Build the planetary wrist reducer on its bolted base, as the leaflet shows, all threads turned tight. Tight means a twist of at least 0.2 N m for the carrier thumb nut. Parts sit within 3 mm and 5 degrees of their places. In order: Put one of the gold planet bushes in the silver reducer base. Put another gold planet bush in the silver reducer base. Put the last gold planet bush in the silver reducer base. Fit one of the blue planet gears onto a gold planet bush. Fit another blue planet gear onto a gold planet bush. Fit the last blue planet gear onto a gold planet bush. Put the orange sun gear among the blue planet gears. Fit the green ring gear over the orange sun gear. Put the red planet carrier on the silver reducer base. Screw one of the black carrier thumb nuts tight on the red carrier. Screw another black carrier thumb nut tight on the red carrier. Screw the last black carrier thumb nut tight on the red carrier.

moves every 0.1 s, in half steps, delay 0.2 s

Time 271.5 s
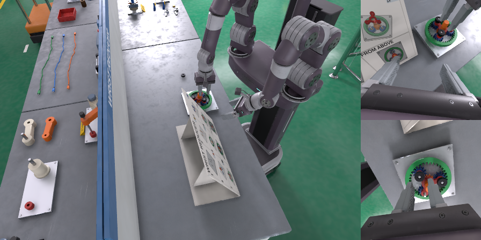C551 R517723477500600499401500483031e540603498 L541719441439570537552500586090e587610425

R478476559503462500500
R477484561502462501500
R477490564502462501500
R477494564503462500500
R476498565503462500500
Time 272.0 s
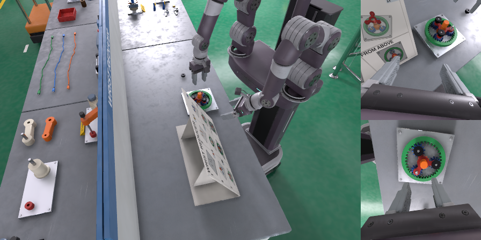C551 R511715491500600499413499450046e542597509 L541719441439570537552500586090e587610425

R474504564502464501500
R475508562503464503500
R475510562504462501500
R475514562503462500500
R475518562502462501500
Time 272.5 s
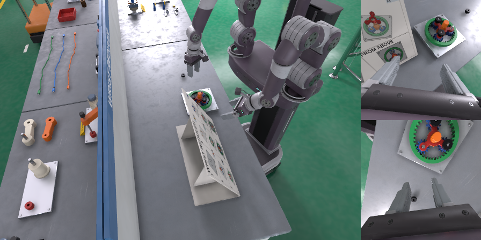C551 R504715507500600499435499424046e539597517 L541719441439570537552500586090e587610425

R477520561502462501500
R478524559503462503500
R479528558503462503500
R480532556503462500500
R480536553503462500500
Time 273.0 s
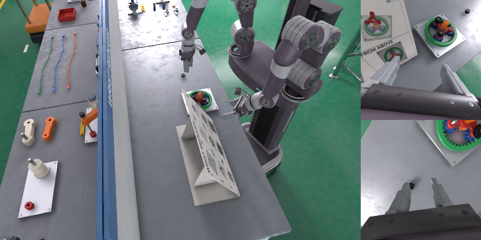C551 R498720523500600499466499406046e532601524 L541719441439571537552500586090e587610425

R481542549502462501500
R483546543502462501500
R488546534502466501500
R494542523502472501500
R497524513502484501500
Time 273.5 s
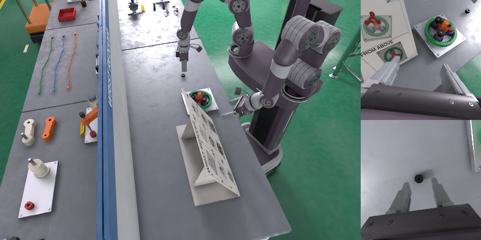C551 R493730536500600498500498400046e521609532 L541719441439571537552500586090e587610425

R499508504
hold
hold
hold
R503498500
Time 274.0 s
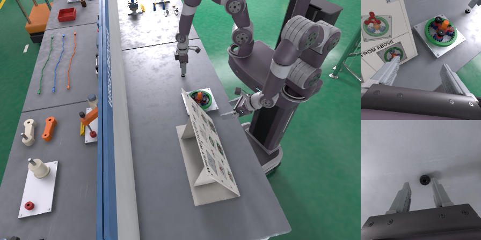C551 R491736539500600499513499401046e517614534 L541719441439571537552500586090e587610425

hold
R504498498
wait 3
R501510496
R500520490503500500500
R499528489
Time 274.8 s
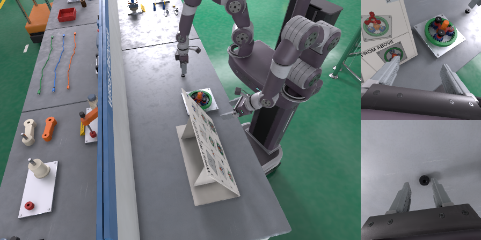C551 R492736539500600499513499401046e517614534 L541719441439571537552500586090e587610425

R499528489
R501524493
R501516498
R503508500
R503502500
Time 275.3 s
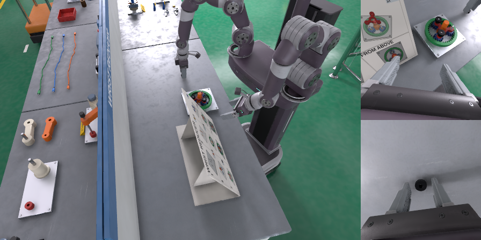C551 R491743537500600500513500401046e513619533 L541719441439571537552500586090e587610425

hold
hold
R500498500500498500460
R500498500500498500460
R503498500500500500469
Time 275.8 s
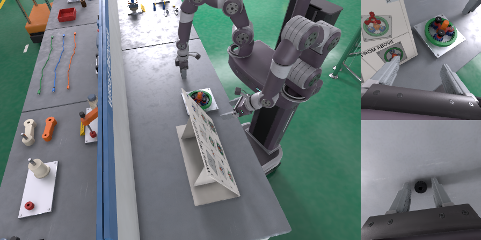C551 R491744537500600500513500401046e512620533 L541719441439571537552500586090e587610425

R503498500
hold
hold
R503482500500498500500
R504464498500494500500
R510446485500484500500
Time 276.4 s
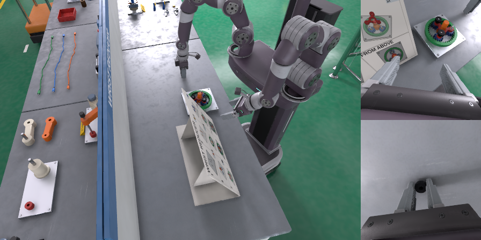C551 R491744537500600500514500401026e512620533 L541719441439571537552500586090e587610425

R518436468500474500500
R526440452500468500500
R535452438500466500500
R538464428500466500500
R540472422498466499500
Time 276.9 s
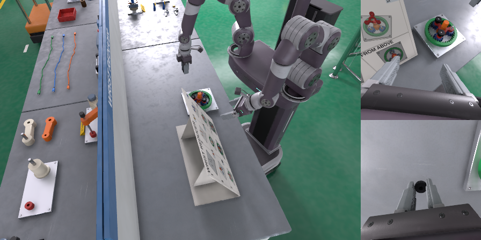C551 R495730529499600501534501406026e521609528 L541719441439571537552500586090e587610425

R541480420498464499500
R543488419498464499500
R543494419498464499500
R543500419498464499500
R541506420498466499500
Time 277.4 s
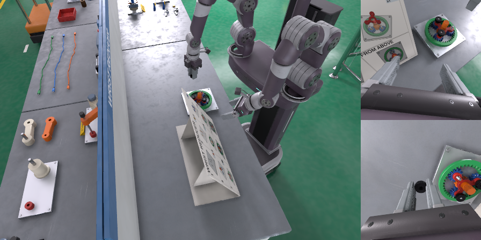C551 R505725509499600502562502421026e531603516 L541719441439571537552500586090e587610425

R539512426497468497500
R532518441496472499500
R523522459497480500500
R512514479498490499500
R506504492498496499500
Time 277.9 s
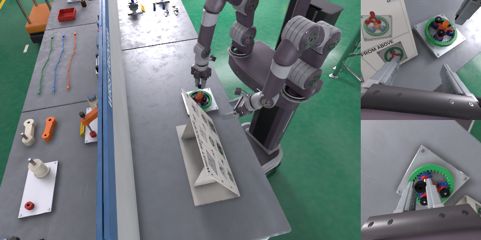C551 R514727491499600501581501442026e535604504 L541719441439571537552500586090e587610425

hold
hold
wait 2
R499500502
hold
hold
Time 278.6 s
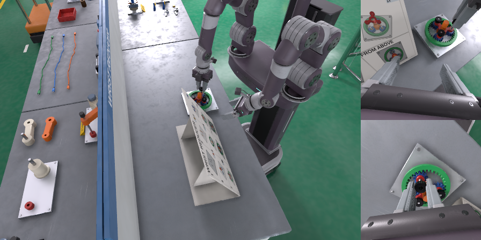C551 R515729489500600500583500444026e534605502 L541719441439571537552500586090e587610425

hold
R500502500
R500506500
R500508500
R500510500
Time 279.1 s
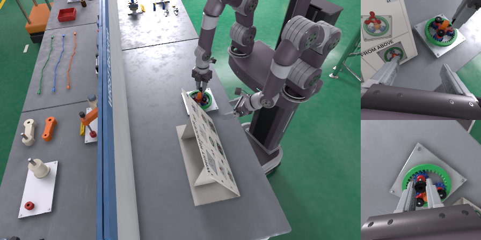C551 R515729489500600500583500444026e534605502 L541719441439571537552500586090e587610425

R503510500
R502498501
hold
hold
hold
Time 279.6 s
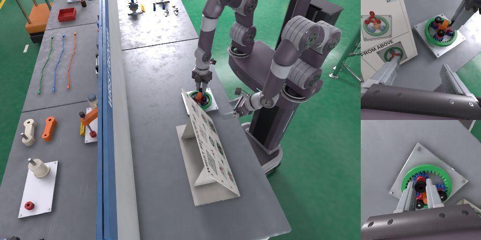C551 R515731489500600500583500444026e533607501 L541719441439571537552500586090e587610425

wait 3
R503500503
R503502503
R498502499
R495502496
R503502497
R506502499
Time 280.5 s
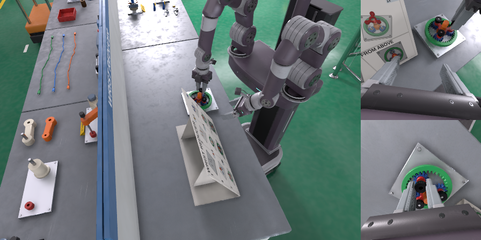C551 R515731490500600500583500444026e533607501 L541719441439571537552500586090e587610425

R500500503
R497500503
R500500497
R501502493
R500502497
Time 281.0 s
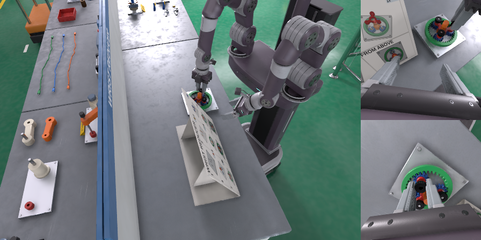C551 R515731490500600500583500444026e532607501 L541719441439571537552500586090e587610425

R500502500
hold
hold
hold
hold
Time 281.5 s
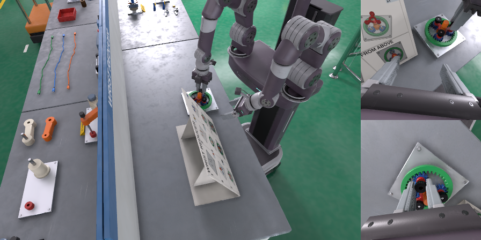C551 R515732489500600500583500444026e532608500 L541719441439571537552500586090e587610425

R500504500
R500508500
R500508500
R500498500
hold
hold
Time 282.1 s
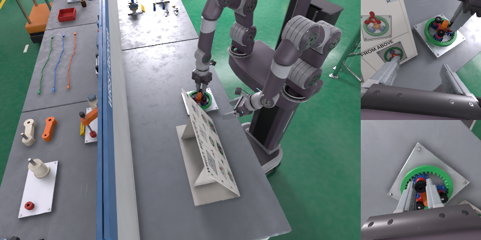C551 R515733490500600500583500444026e531608500 L541719441439570537552500586090e587610425

hold
hold
hold
R500498500500530500500
R500498500500560500500
R500498500499574502500
